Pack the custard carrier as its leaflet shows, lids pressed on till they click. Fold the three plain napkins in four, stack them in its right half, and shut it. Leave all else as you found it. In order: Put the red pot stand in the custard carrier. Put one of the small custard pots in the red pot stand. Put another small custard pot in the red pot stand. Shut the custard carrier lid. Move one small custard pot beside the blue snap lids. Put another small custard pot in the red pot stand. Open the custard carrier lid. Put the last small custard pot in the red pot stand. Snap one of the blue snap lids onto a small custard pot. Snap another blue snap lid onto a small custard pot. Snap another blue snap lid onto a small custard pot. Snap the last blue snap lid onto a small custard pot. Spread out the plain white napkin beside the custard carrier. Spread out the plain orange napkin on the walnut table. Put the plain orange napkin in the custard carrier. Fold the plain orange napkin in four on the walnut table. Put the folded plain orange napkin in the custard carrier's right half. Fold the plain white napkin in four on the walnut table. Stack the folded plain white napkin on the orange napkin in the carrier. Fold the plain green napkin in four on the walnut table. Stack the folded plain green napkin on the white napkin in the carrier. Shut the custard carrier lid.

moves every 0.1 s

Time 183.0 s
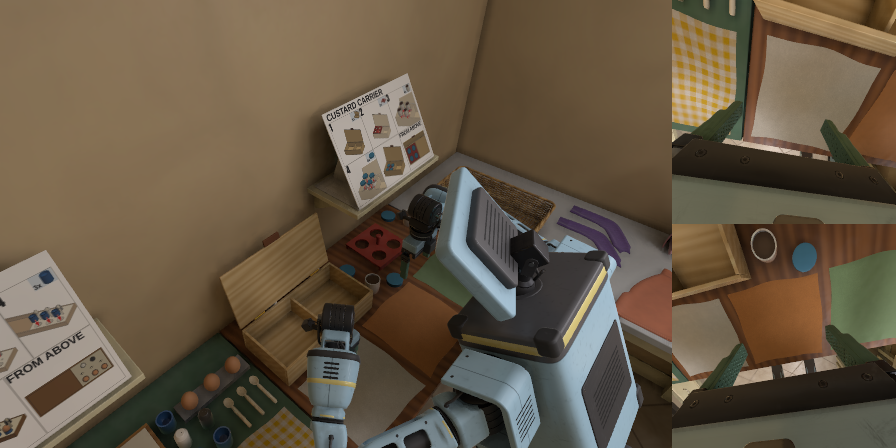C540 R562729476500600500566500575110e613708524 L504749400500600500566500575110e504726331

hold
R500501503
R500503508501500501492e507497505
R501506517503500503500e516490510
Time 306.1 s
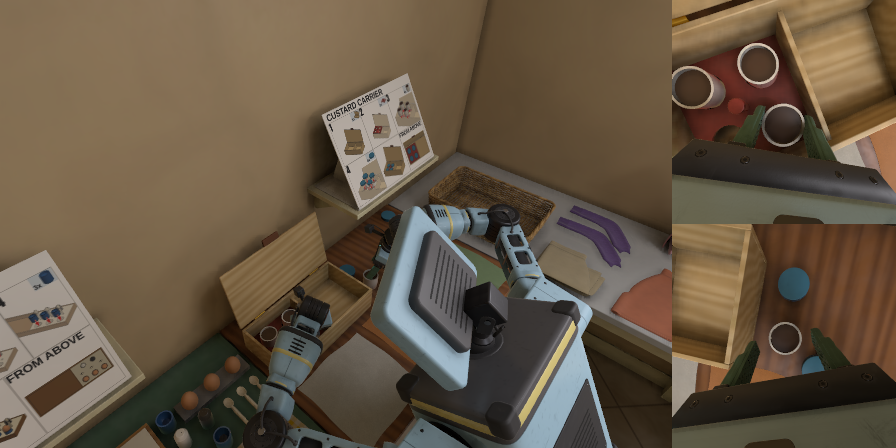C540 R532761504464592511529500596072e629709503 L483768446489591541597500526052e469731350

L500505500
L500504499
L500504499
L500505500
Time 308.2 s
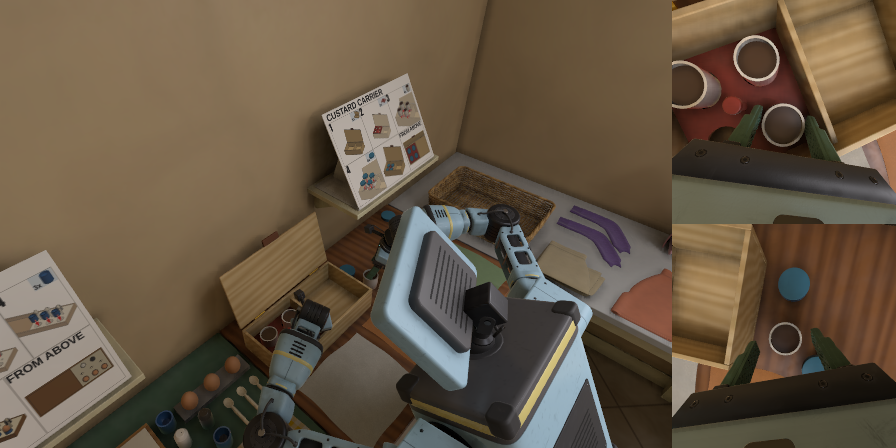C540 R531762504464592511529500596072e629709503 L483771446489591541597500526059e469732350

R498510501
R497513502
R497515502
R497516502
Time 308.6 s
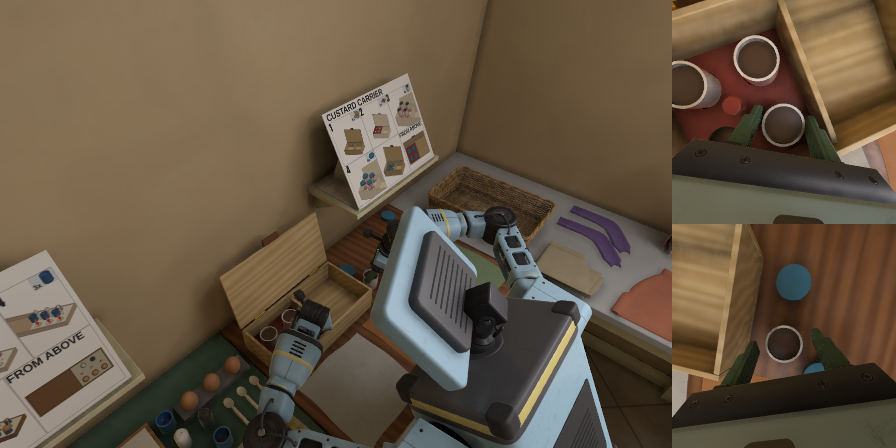C540 R530767505464592511529500596072e628711503 L483771446489591541597500526059e469732350

R497514501
R498511500500499500500
R499507500
R499504500
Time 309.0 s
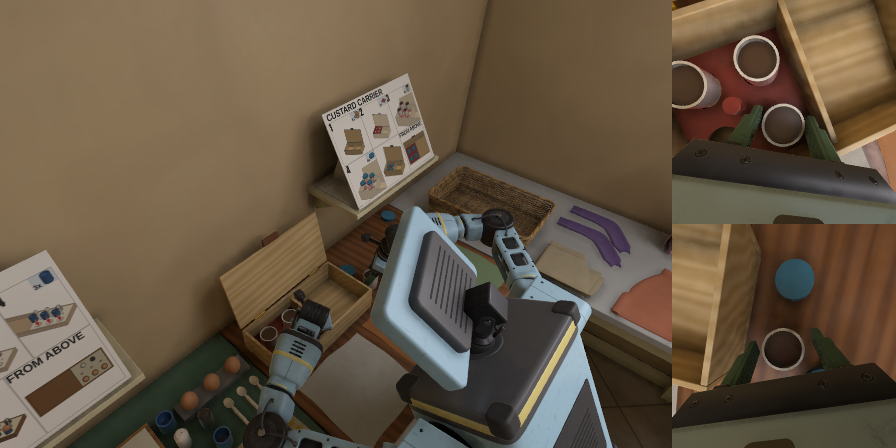C540 R529772505464593511528500596072e627713503 L483771446489591541597500526059e469732350

hold
hold
hold
R500500501500500500494
hold
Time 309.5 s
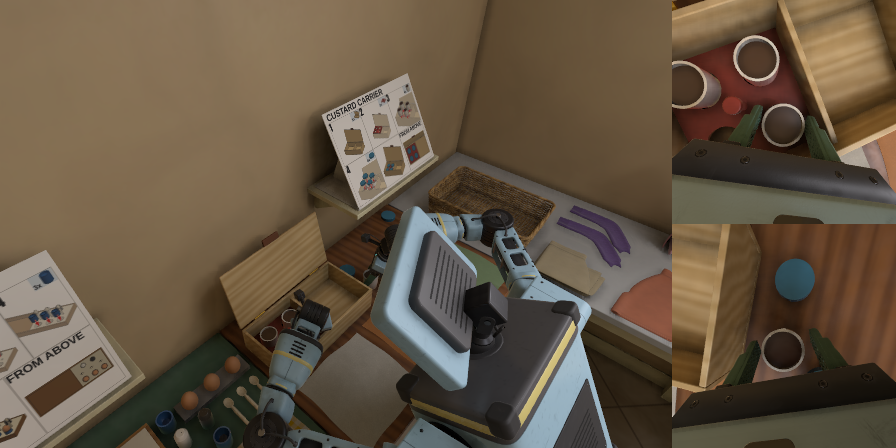C540 R529772505464593511528500596066e627713503 L483771446489591541597500526059e469732350

R500500500500500500494
hold
R500500500500500500494
hold
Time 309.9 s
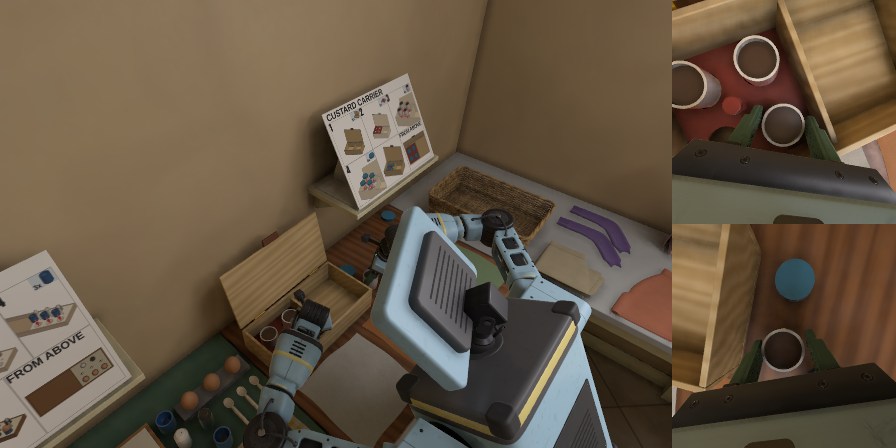C540 R529772505464593511528500596057e627713503 L483771446489591541597500526059e469732350

R500500500500500500494
hold
R500500500500500500494
hold
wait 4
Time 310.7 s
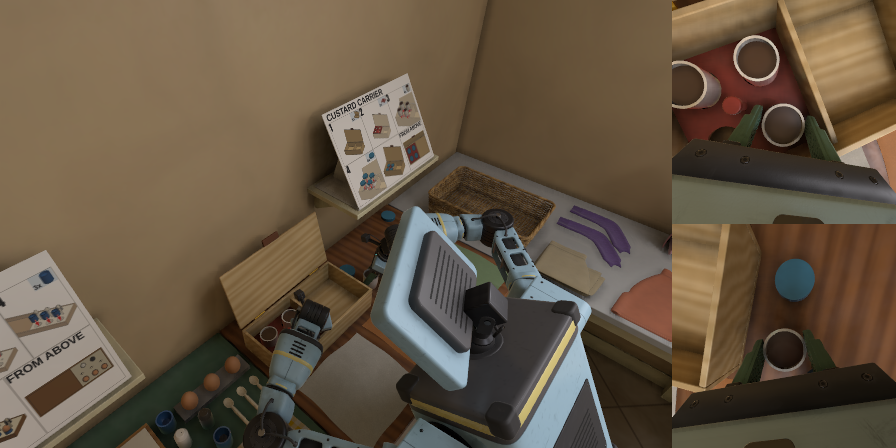C540 R529772505464593511528500596052e627713503 L483771446489591541597500526059e469732350

L500498500
L500495500
L500490500
L500486500
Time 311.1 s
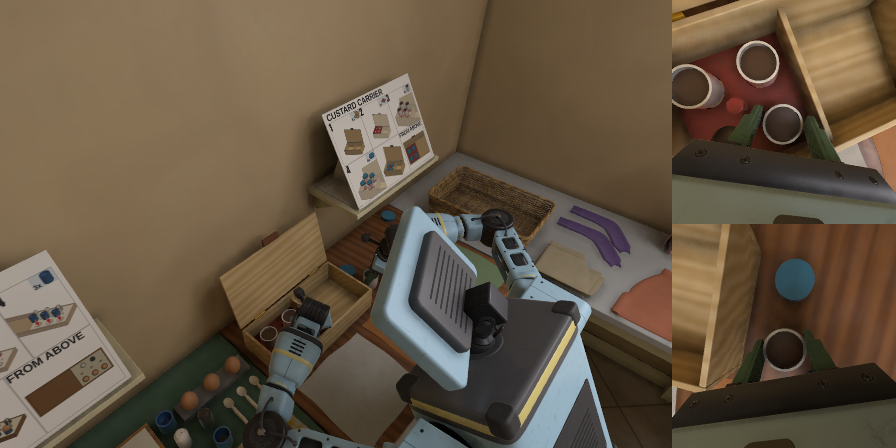C540 R529772505464593511528500596052e627713503 L483768446489590541597500526059e468731350

L500482500
L500480500
L499479498
L498480493499499500506
